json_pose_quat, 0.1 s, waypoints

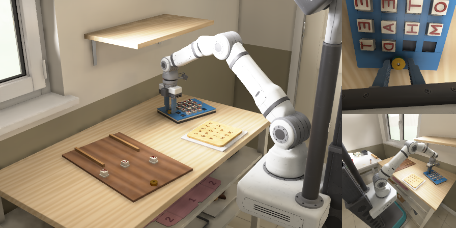R 695 -172 41, -1 1 -100, -98 21 1, 33. Base. Camera -370 1370 834, 52 -76 -40, -82 -57 0
{"arm": {"position": [0.695, -0.172, 0.041], "rotation": [0.001, -0.628, 0.778, 0.008], "gripper": 0.033}, "base": [0.000, 0.000, 0.000]}

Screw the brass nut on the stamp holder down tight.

{"arm": {"position": [0.696, -0.172, 0.050], "rotation": [-0.001, -0.775, 0.632, 0.008]}}
